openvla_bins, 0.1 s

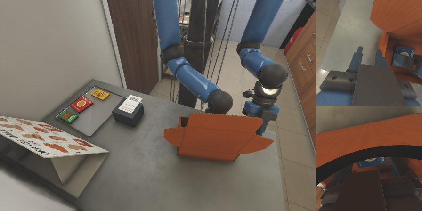R 204 142 632, 2 68 73, -99 -8 10, 94. L 363 108 558, -5 93 37, -99 -10 11, 35. Base. Camera 610, -2 -68 -73

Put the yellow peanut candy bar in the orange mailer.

120 115 117 128 128 128 255 128 128 128 128 128 128 94 128 128 128
